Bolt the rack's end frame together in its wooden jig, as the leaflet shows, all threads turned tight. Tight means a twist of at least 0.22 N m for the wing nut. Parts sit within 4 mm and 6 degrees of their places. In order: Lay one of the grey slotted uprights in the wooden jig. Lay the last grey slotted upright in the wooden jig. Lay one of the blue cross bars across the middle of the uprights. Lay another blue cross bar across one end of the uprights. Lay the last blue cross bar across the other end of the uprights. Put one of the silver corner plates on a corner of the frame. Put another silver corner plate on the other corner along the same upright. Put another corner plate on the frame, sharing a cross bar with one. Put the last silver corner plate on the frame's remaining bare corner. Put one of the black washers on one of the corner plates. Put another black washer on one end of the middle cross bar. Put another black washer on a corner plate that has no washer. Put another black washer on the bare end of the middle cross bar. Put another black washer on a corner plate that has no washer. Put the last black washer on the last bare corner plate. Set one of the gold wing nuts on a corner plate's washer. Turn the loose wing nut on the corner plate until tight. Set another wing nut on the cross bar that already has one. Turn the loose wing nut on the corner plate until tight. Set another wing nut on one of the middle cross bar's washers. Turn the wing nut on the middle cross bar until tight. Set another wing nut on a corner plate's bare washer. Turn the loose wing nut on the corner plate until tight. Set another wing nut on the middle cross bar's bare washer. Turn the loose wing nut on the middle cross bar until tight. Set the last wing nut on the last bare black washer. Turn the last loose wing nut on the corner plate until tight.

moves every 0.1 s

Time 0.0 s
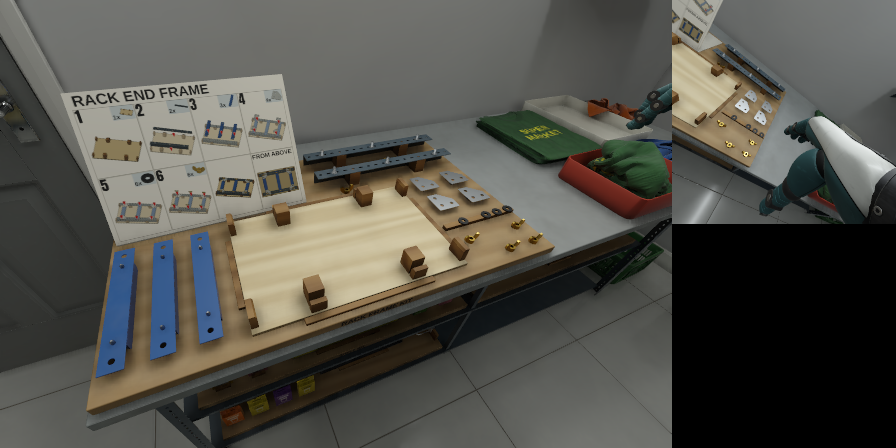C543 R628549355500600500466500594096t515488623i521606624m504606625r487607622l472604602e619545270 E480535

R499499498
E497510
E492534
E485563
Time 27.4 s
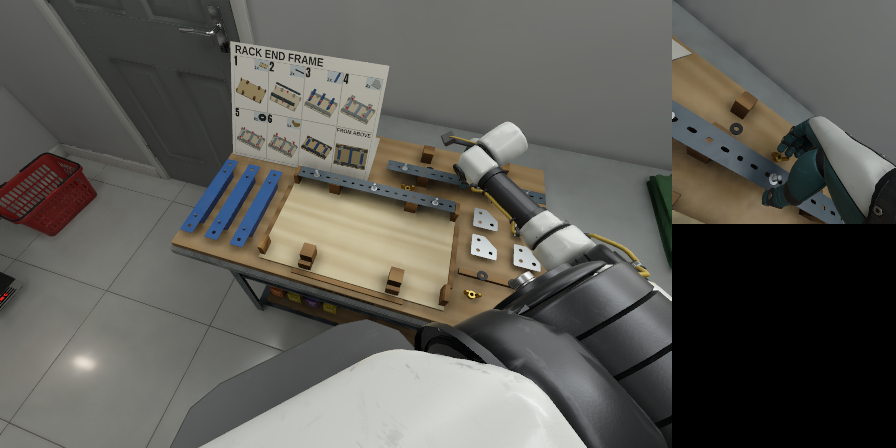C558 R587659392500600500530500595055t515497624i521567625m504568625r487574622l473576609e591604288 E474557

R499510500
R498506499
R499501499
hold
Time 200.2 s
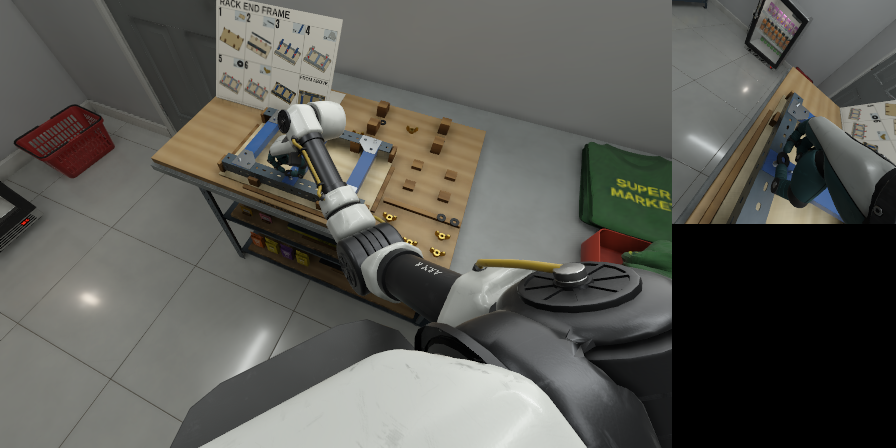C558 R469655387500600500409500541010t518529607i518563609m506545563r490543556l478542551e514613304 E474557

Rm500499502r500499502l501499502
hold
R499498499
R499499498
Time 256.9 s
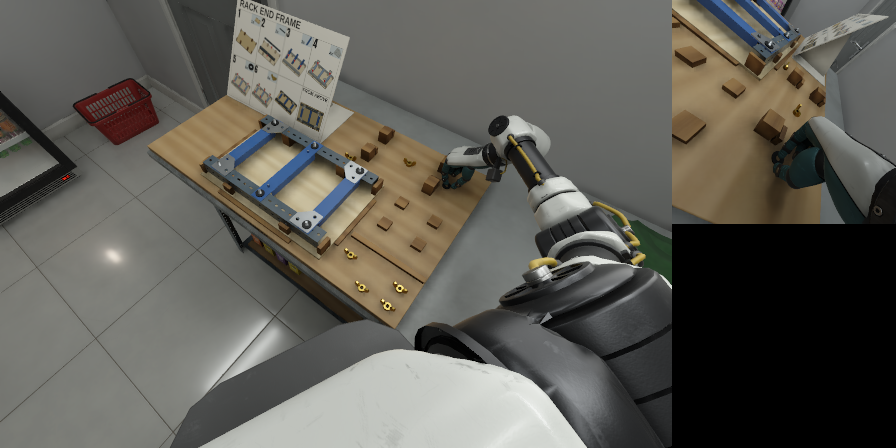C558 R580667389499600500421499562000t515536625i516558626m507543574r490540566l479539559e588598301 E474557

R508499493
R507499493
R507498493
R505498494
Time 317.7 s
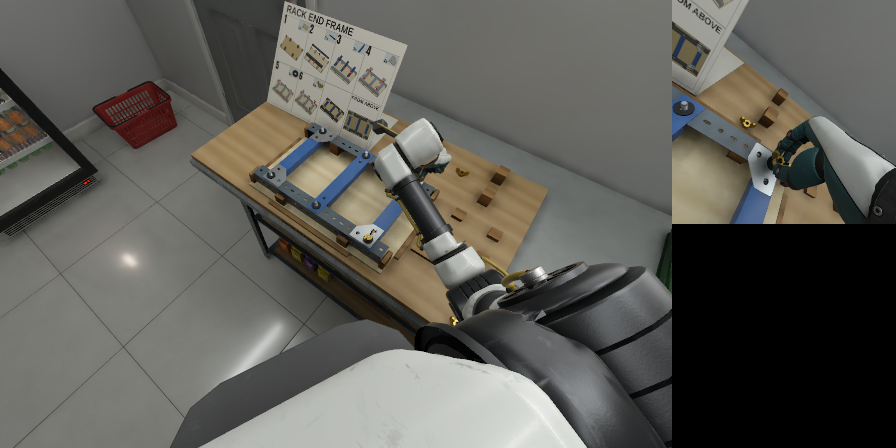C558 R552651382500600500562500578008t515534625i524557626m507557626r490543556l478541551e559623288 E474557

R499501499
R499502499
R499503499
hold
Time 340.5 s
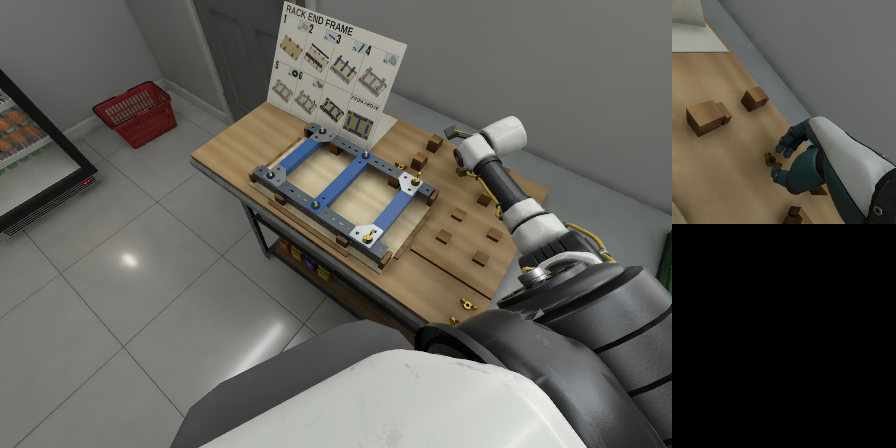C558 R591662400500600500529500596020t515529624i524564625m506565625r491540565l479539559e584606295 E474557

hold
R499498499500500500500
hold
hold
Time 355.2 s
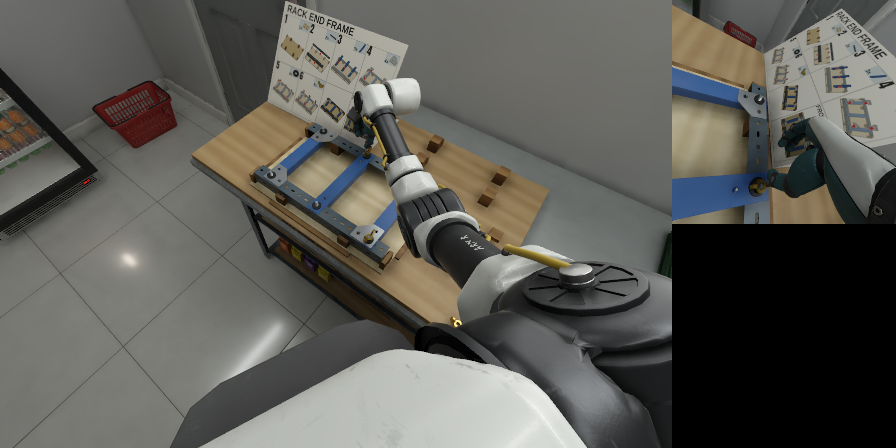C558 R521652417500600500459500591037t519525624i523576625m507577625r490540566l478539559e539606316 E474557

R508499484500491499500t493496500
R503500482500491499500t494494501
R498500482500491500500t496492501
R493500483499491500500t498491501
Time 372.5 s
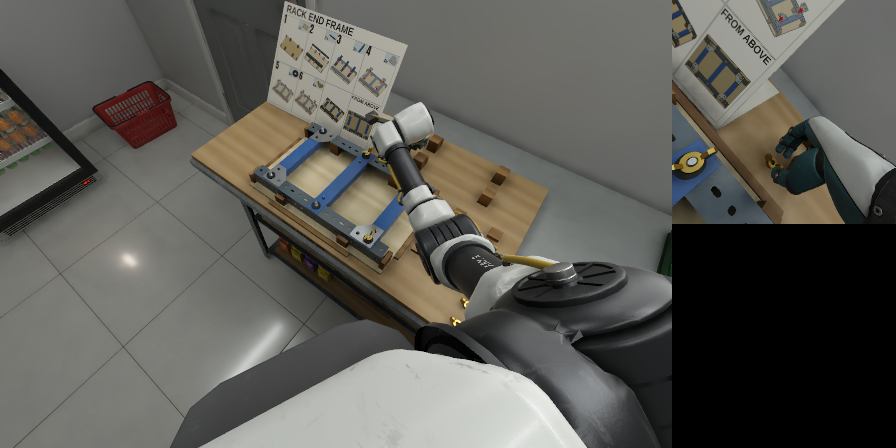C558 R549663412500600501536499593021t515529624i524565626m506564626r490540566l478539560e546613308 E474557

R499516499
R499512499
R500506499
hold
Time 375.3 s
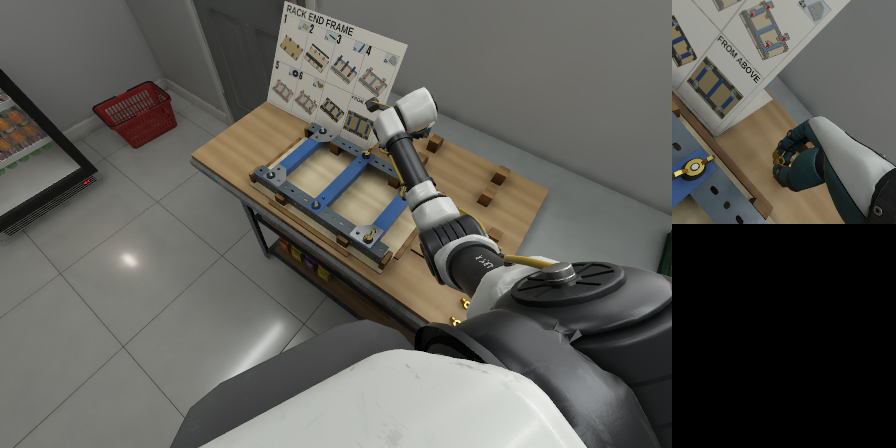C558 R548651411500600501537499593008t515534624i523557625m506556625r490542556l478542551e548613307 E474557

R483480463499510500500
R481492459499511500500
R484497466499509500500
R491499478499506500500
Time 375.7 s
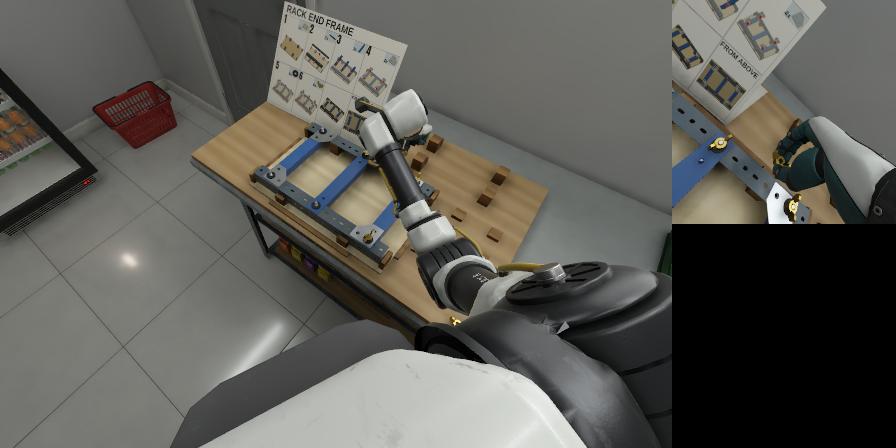C558 R542646398501600501549499587008t515534624i523557625m506556625r490542556l478542551e547620300 E474557

R495499490
hold
hold
hold
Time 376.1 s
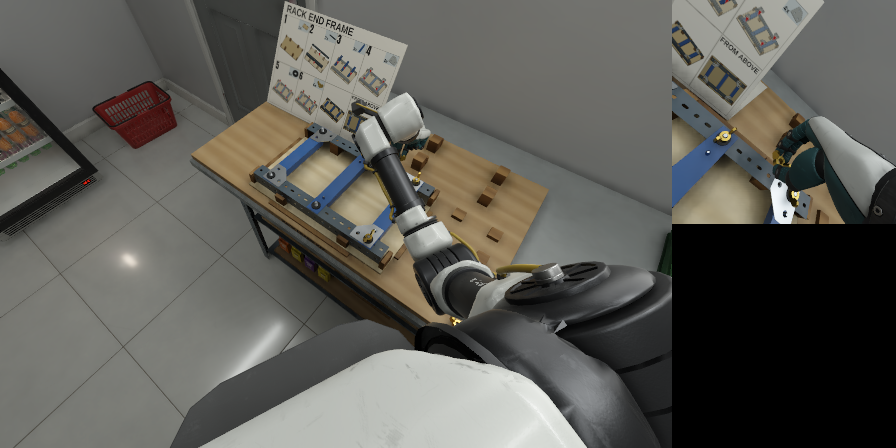C558 R541646395500600500551500586008t515534624i523557625m506556625r490542556l478542551e546620298 E474557

hold
B505501502
B513504505
B522506509
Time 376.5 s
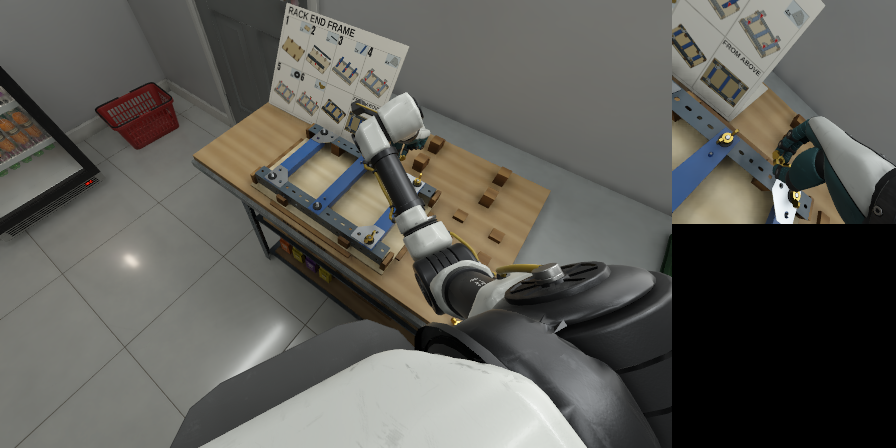C557 R540645396500600500551500586008t515534624i523557625m506556625r490542556l478542551e545620300 E474557

B530508512
B538510515
B542512517
B545513518
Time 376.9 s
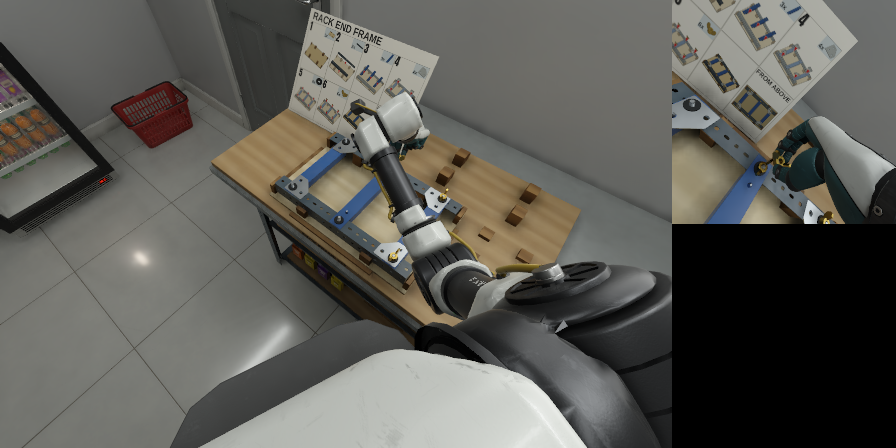C558 R540646395500600500551500586008t515534624i523557625m506556625r490542556l478542551e545620299 E474557

B546514518
B544513518
B540512517
B535510514
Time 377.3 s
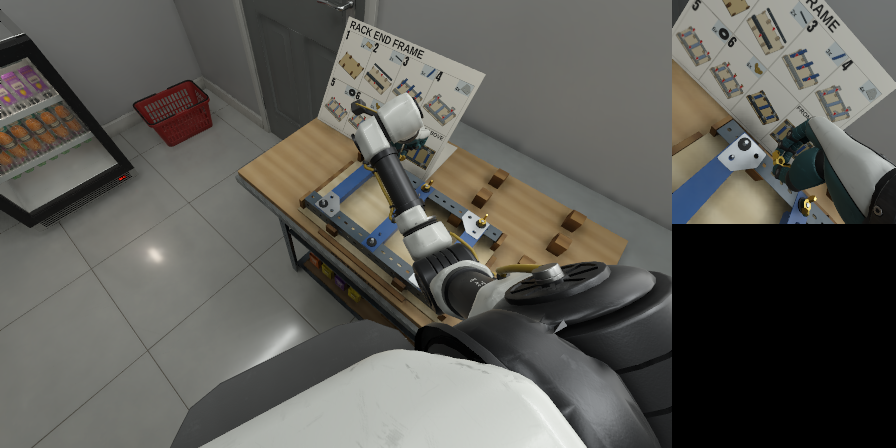C558 R541646395501600500551500586008t515534624i523557625m506556625r490542556l478542551e545620300 E474557

B529508511
B519505508
B510502504
hold
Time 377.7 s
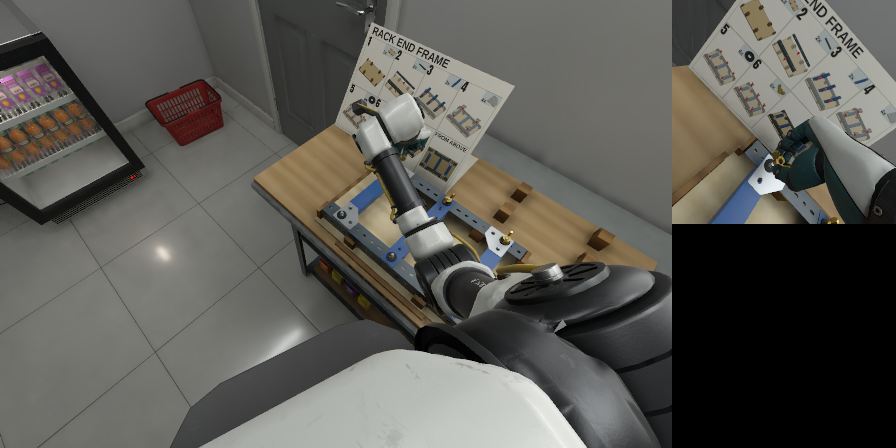C558 R542646394501600500551500586008t515534624i523557625m506556625r490542556l478542551e548620296 E474557

hold
hold
hold
hold
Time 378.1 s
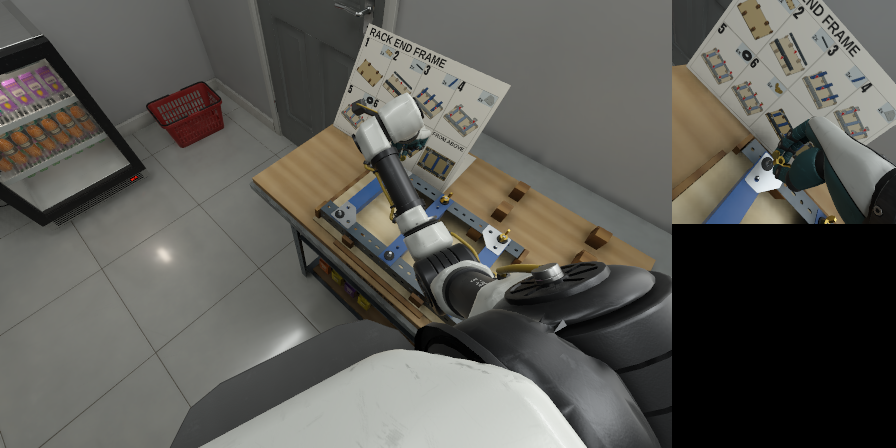C558 R541646395500600500551500586008t515534624i523557625m506556625r490542556l478542551e545620299 E474557

hold
hold
hold
R501501498
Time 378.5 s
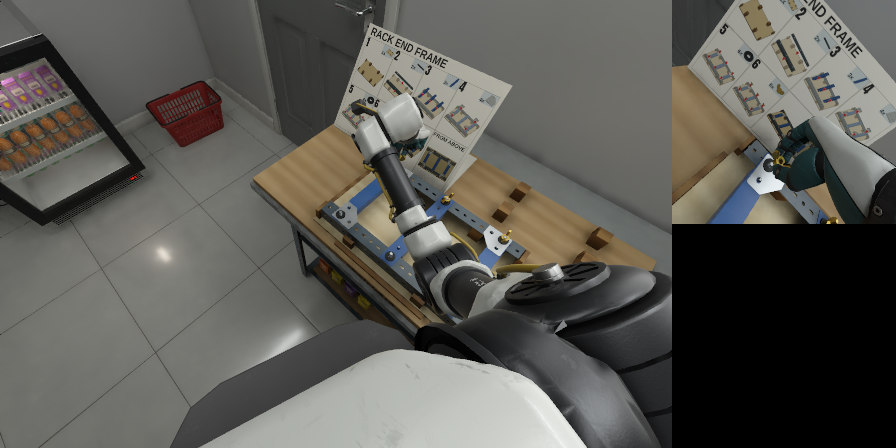C558 R541646395500600500551500586008t515534624i523557625m506556625r490542556l478542551e546620298 E474557

R502505499
R501509499500499500500
R500509499
R499506498
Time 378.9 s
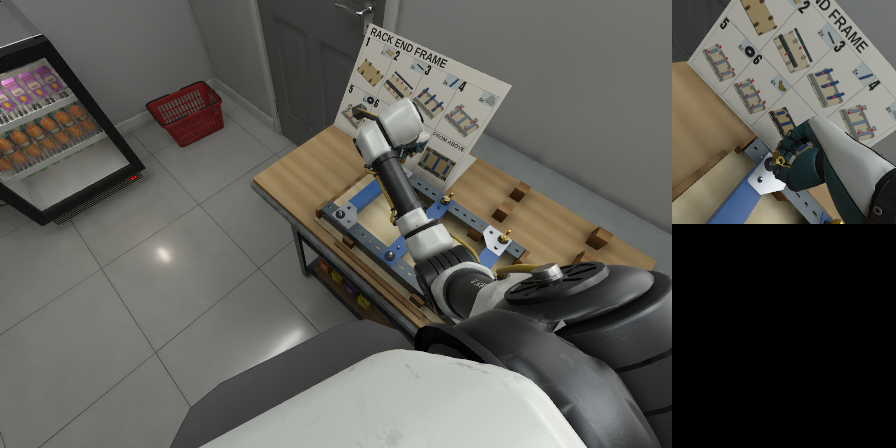C558 R541649395500600500550500587008t515534624i523557625m506556625r490542556l478542551e546621298 E474557

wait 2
R500498499
hold
R500499499
R499500499
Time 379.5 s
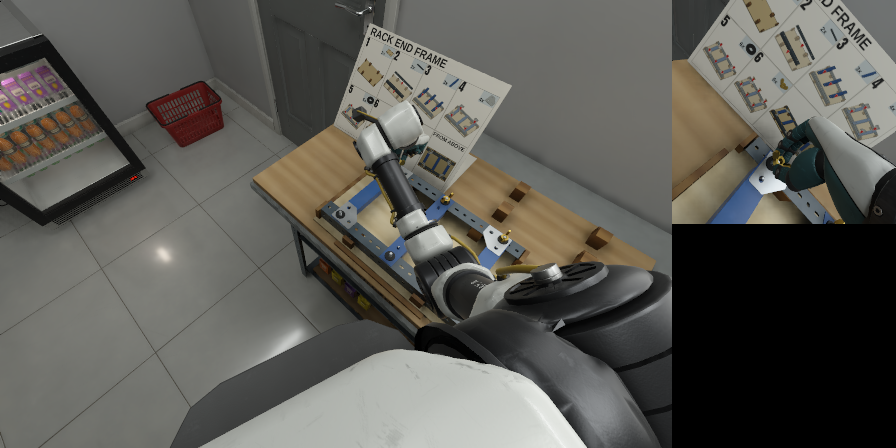C558 R541650395500600500550500587008t515534624i523557625m506556625r490542556l478542551e546621297 E474557

R499502499
hold
R500501499
R501500499
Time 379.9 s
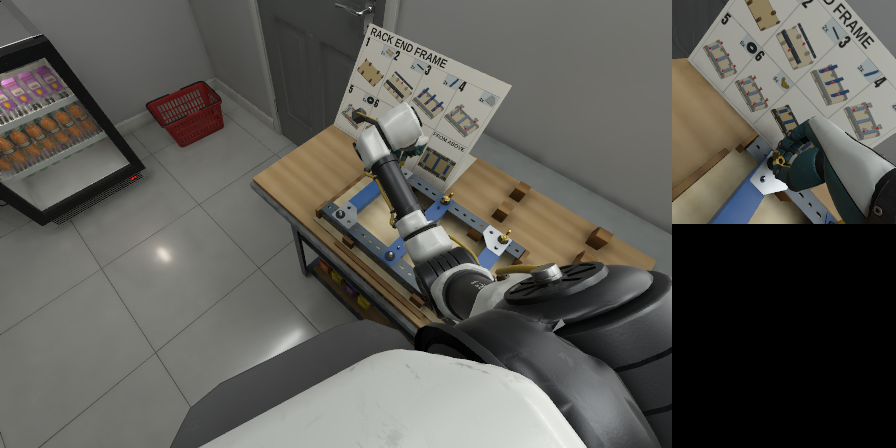C558 R541651395500600500550500587008t515534624i523557625m506556625r490542556l478542551e546621297 E474557

R501501499t502514496
R500500499
R499501499
R499502499
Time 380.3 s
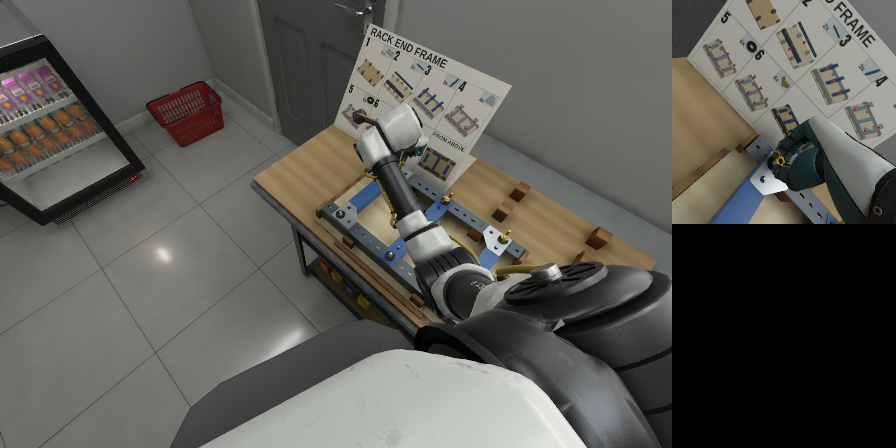C558 R542652396500600500550500587008t515533624i523557625m506556625r490542556l478542551e546621297 E474557

R499503499
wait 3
Rt500507498i500496499m500497499
Rt500499500i500499500m500499500
Rt500498500i500502500m500502500
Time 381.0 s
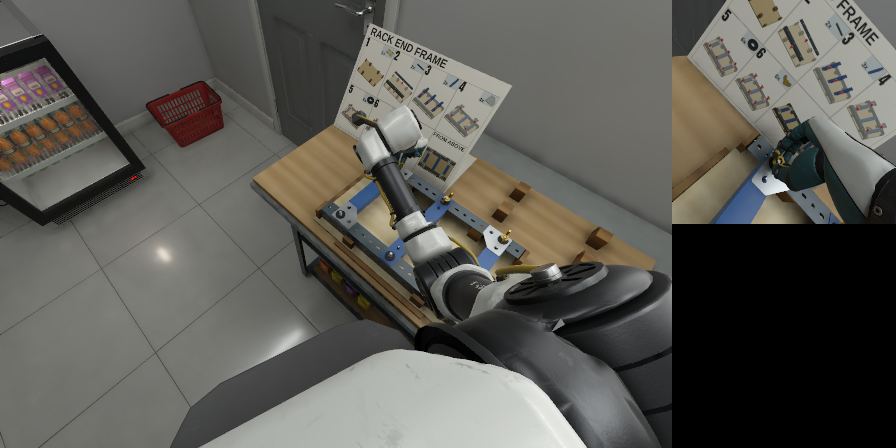C558 R541653396500600500550500587009t516533625i524557626m506556625r490542556l478542551e546621297 E474557

Rt500496500i500504500m500504500
Rt500491500i500511500m500513500r500499502l500499501
Rt499484500i499519500m500519500r501497503l501497503
Rt499489500i499514500m500515500r500499506l501498505
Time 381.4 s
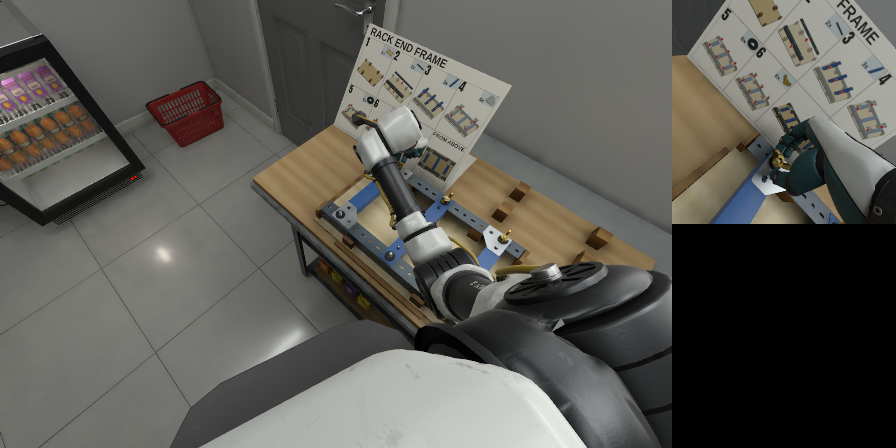C558 R541653396500600500550500587024t516526625i524565626m507565625r490542557l478541551e546621297 E474557

Rm500507500r500499504
Ri500501500l500500502
Rr500500502l500500502
Rr500500502
Rr500500502
Rr500500502l500500502
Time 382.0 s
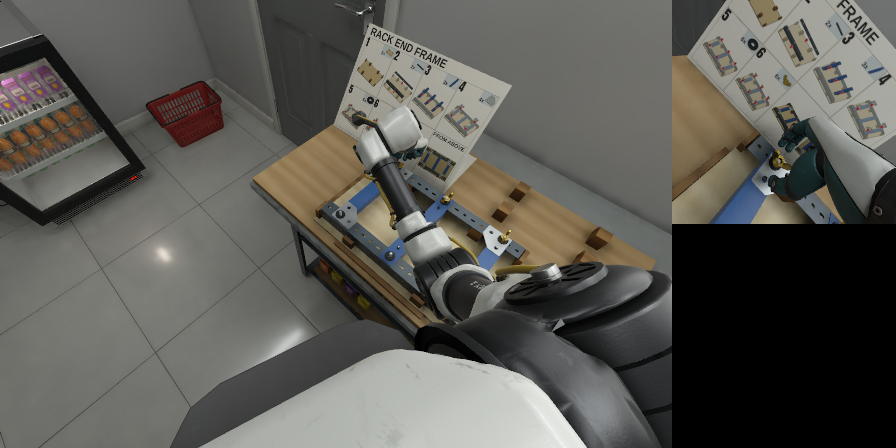C558 R541653396500600500550500587044t515517625i523576626m507576625r490540564l478539558e546621297 E474557

Rr500500502
Rr500500502
Rl501500501
hold
R499498500
R498496506
R496493512
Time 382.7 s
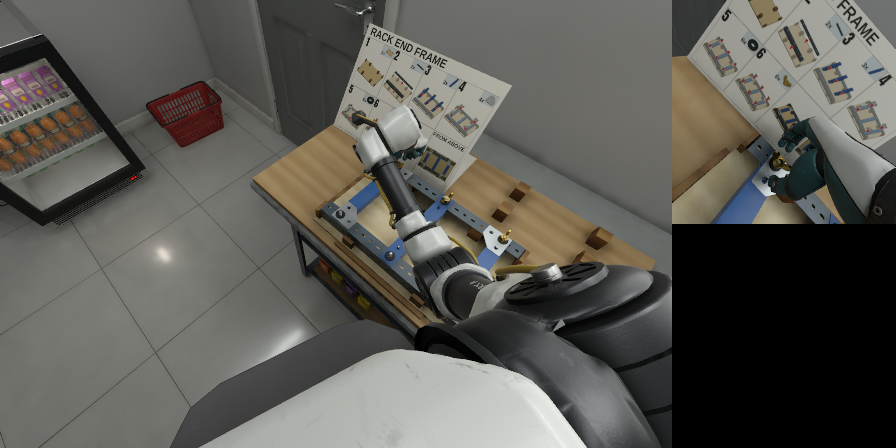C558 R541653396500600500550500587044t515517625i523576626m507576625r490540566l479539559e546621298 E474557

R497493515500499500500
R498494514500498500500
R501496513501497500500
R502497512501496500500
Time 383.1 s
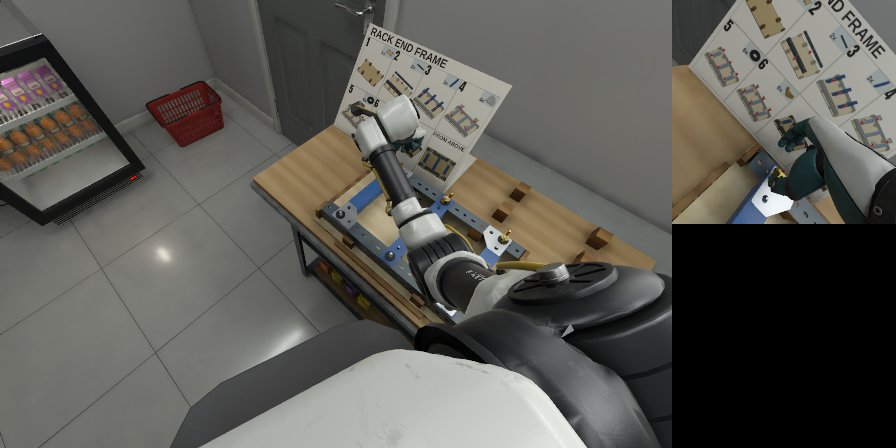C558 R541651402500600499548500587044t515517625i523576626m507576625r490540566l479539559e543618302 E474557

R505498511501496500500
R508498509500495500500
R511498506500494500500t501505500
R513498503500493500500t500507499
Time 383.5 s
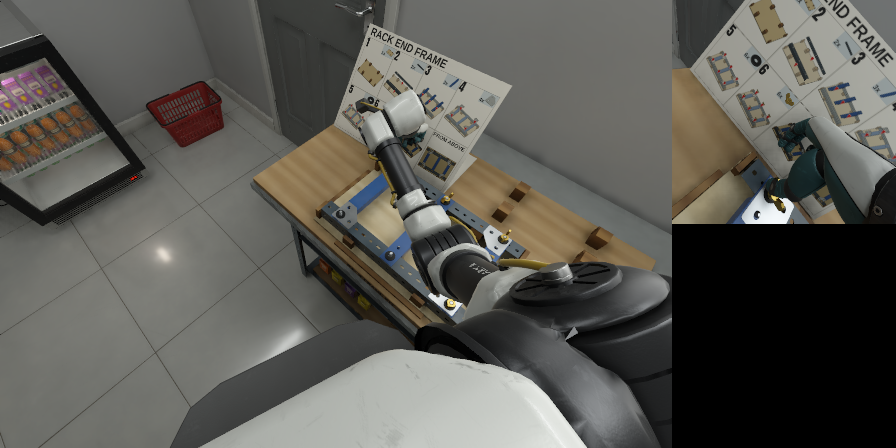C558 R543651406500600500542501591049t517512625i523576626m507576625r490540566l479539559e546616305 E474557

R513498498501493500500t498508499
R513498494501492500500t496507499
R510498489500492500500t495505499
R506499486500491500500
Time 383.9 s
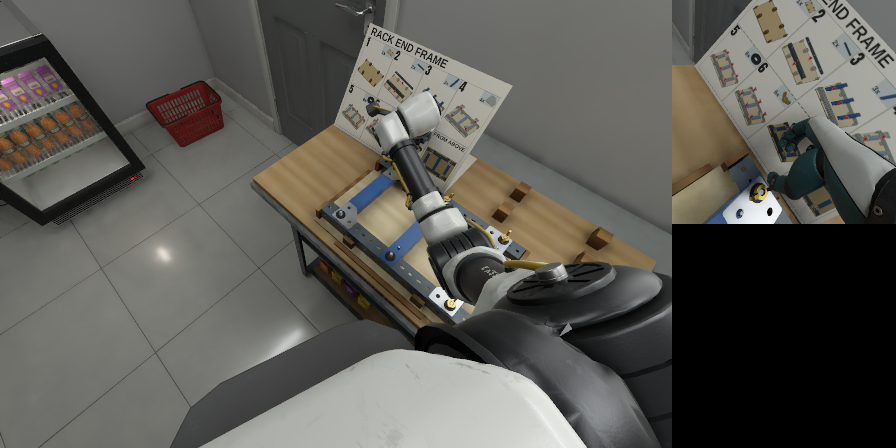C558 R547651405500600500533500595039t518521624i523576626m507576625r490540566l479539559e553616303 E474557

R501499484500491500500t495499500
R496499484500491500500t496497500
R492499485500491500500t497495501
R488499488500491500500t499493501
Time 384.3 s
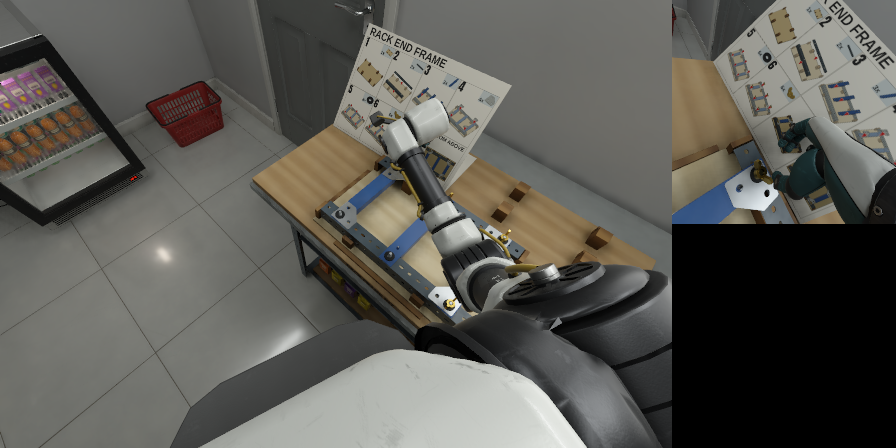C558 R546651400500600500521500598037t512524623i523576626m507576625r490540566l479539559e557618298 E474557

R485499491500492500500t501492501
R483499496500492500500t502493501
R483499500500492500500t503494501
R483498504500491500500t504495501
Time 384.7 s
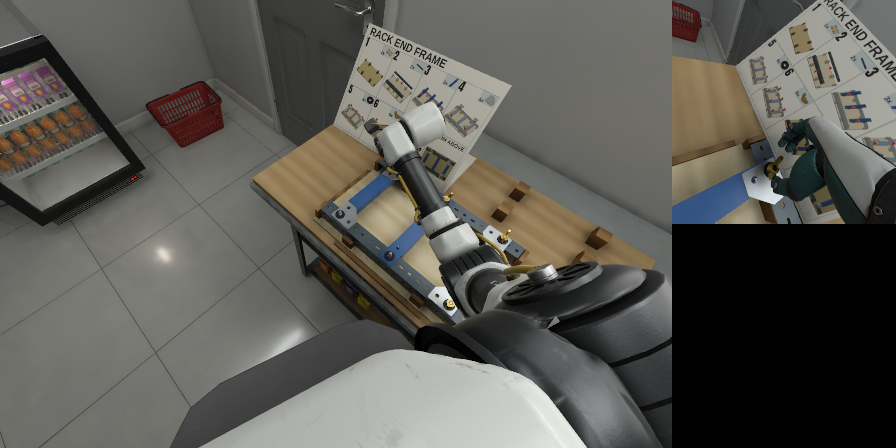C558 R541651399500600500510500600044t511517624i523576626m507576625r490540566l479539559e556619297 E474557

R485498508500491500500t505496500
R488498511500492500500t506499500
R493498512500492500500t506502500
R497498513501492500500t505504500
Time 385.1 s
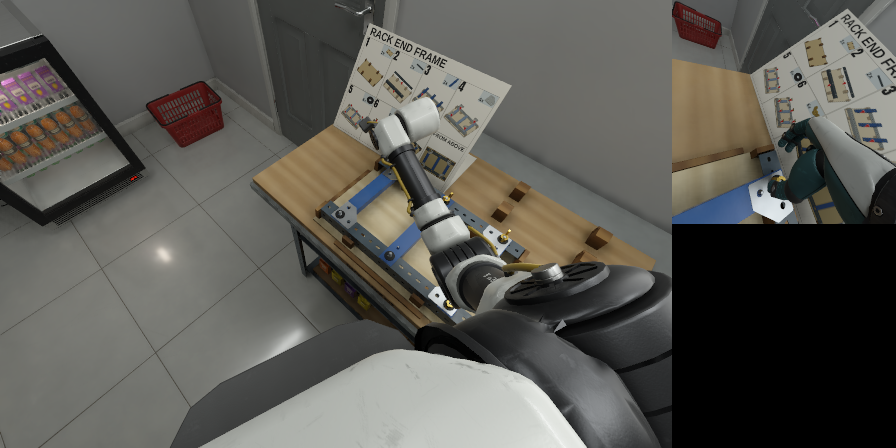C558 R537652402500600499500501600050t513511624i523576626m507576625r490540566l479539559e552618301 E474557

R502498513501492500500t504506500
R506498511500492500500t503507500
R509498508500492500500t501509500
R511498504500492500500t499509499
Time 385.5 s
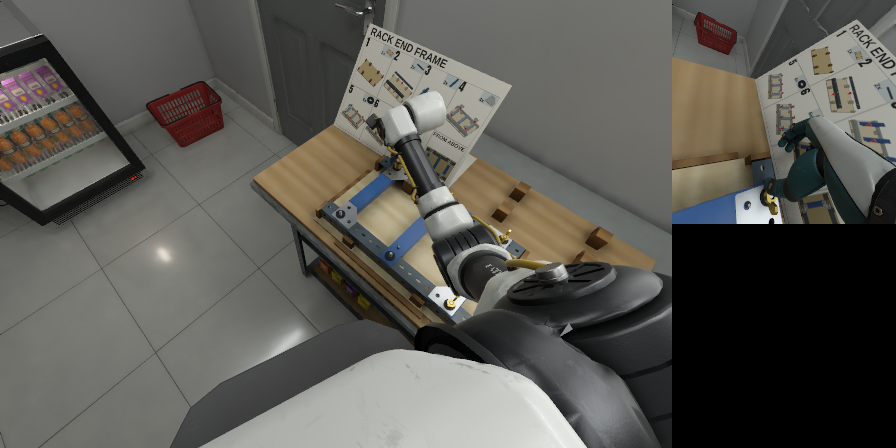C558 R538652407500600499487501599048t520513625i523576626m507576625r490540566l479539559e554615305 E474557

R513498499501492500500t497509499
R513498495501491500500t495506499
R512499490500491500500t494503500
R509499486500491500500t493500500
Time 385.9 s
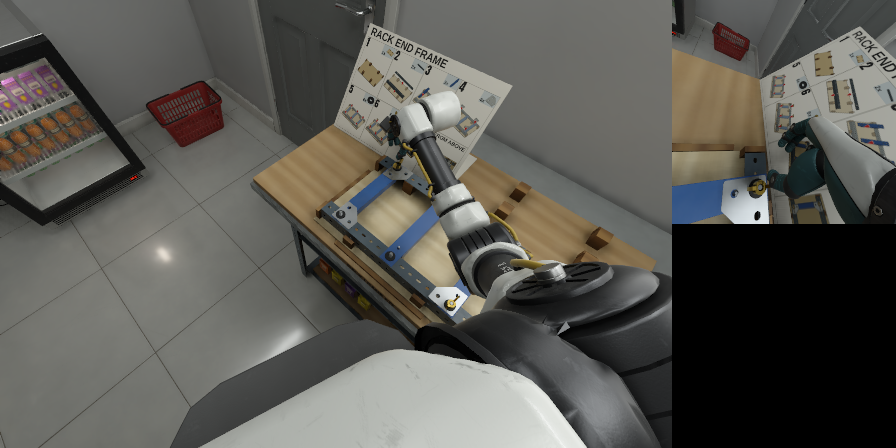C558 R542651406499600500475500597037t519524624i523576626m507576625r490540566l479539559e561613304 E474557

R505499484500492499500t493497500
R500500482500491499500t494494500
R495500483499491500500t496492501
R490499484499491500500t499492501
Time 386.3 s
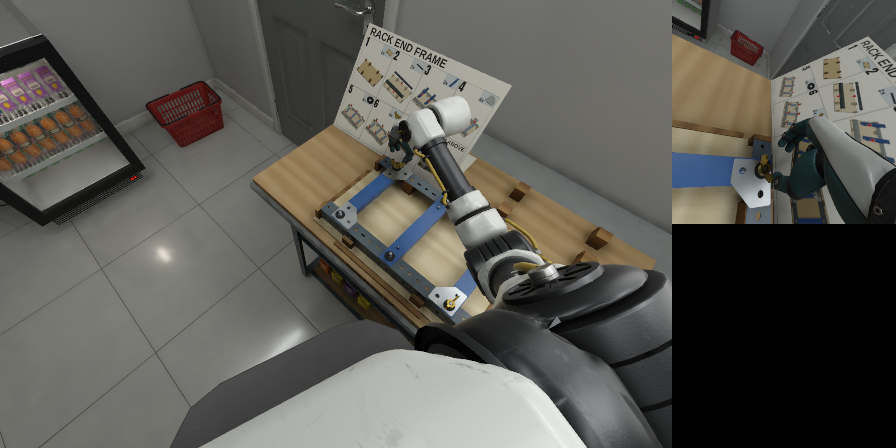C558 R543652400500600500464500593039t511522623i523576626m507576625r490540566l479539559e566614300 E474557

R486498488500492500500t502492501
R484499491500492500500
R483498496500492500500t505495500
R484498501500492500500t506497500
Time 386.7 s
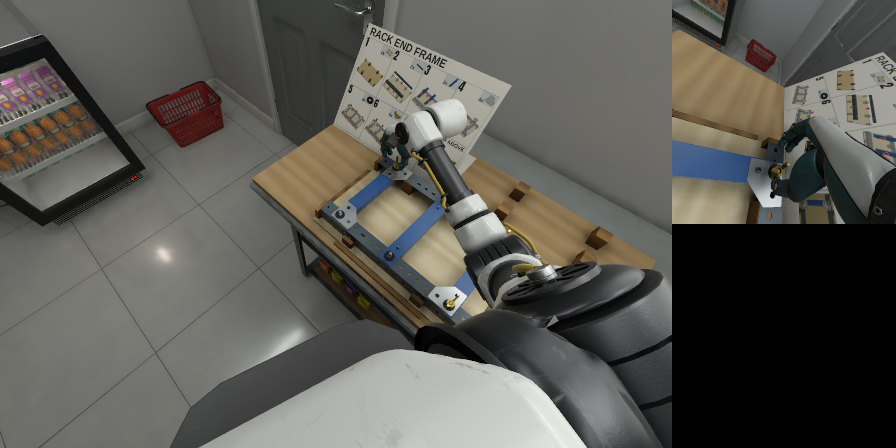C558 R537652397500600500454500589046t510515624i523576626m507576625r490540566l479539559e565615299 E474557

R485498505500492500500t506499500
R487498508500492501500t506502501
R491498510500492501500t505504501
R495498512500492500500t505506500
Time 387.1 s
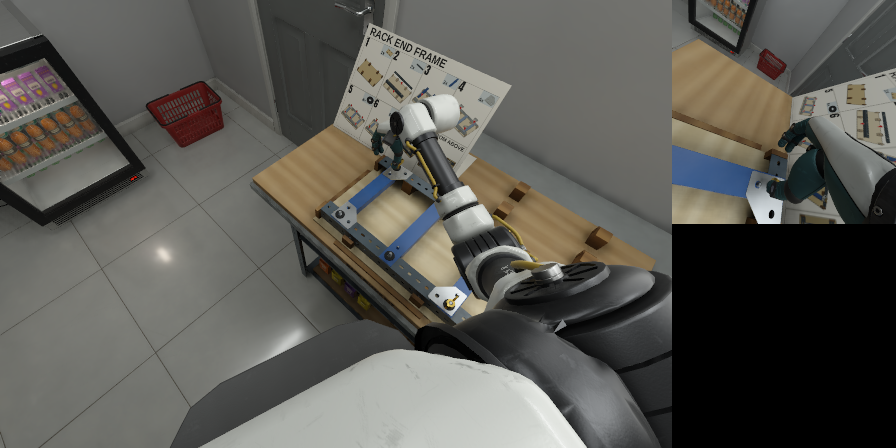C558 R533652400500600500444500583051t515510625i523576626m507576625r490540566l479539559e561614303 E474557

R499498512500491500500t503508500
R503498511501491500500t501509499
R508498509501492500500t499510499
R511498506501492500500t497509499
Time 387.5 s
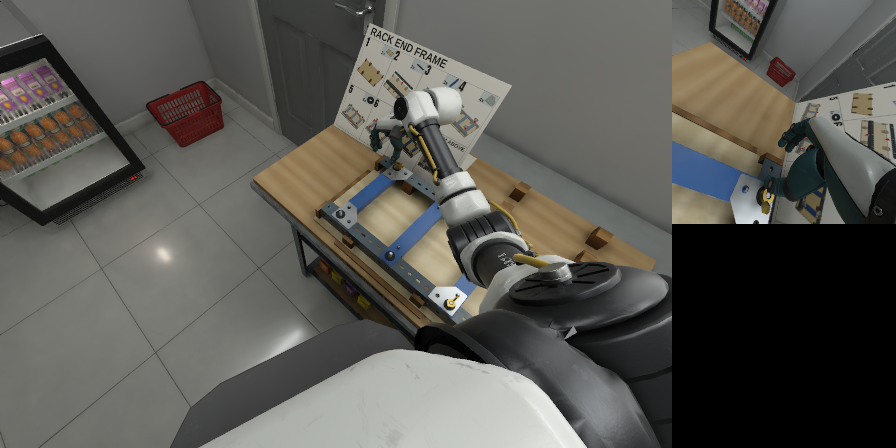C558 R534652404500600500435500576045t521516624i523576626m507576625r490540566l479539559e559610309 E474557

R513498501500492500500t495507500
R515498496500491499500t493503500
R514499492500491499500t493500500
R512499488501491499500t493496500
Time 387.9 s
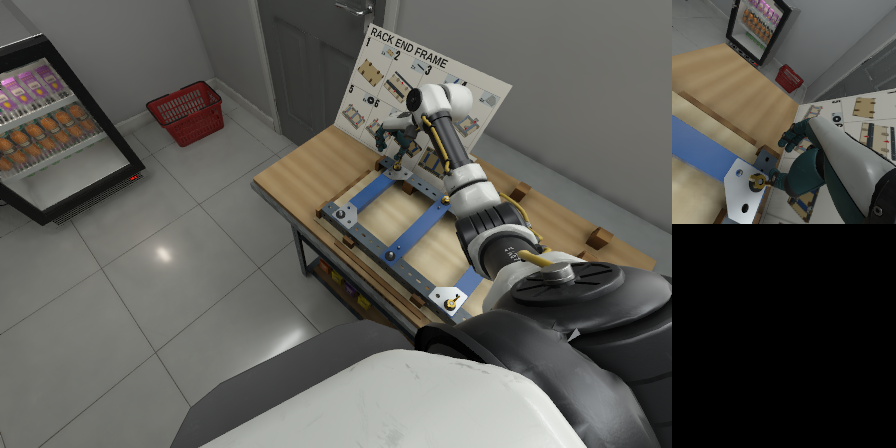C558 R538652404500600500426500568035t517526624i523576626m507576625r490540566l479539559e562607310 E474557

R508499485500492500500t494494500
R505499482500492500500t496491501
R500499482500491500500t498490501
R495500482500491499500t501490501
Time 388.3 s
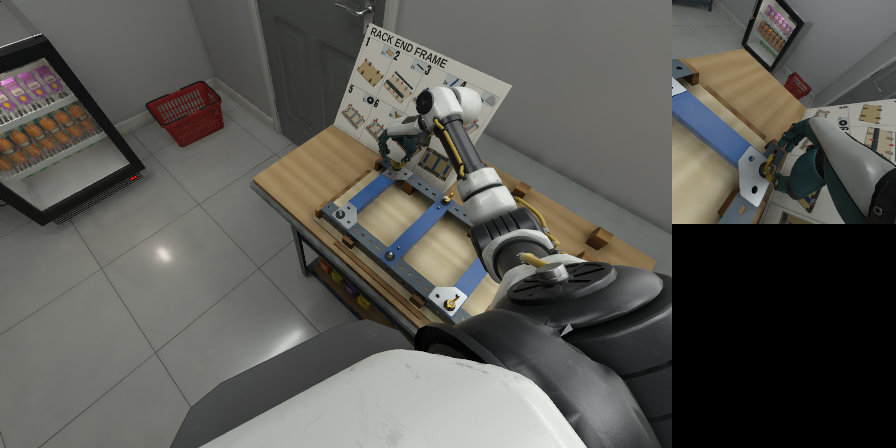C558 R539652399500600500419500559040t510521624i523576626m507576625r490540566l479539559e568607307 E474557

R490499485500492500500t503492501
R487499488499492500500t504495501
R485498492499492500500t506497500
R484498496500492500500t506500500
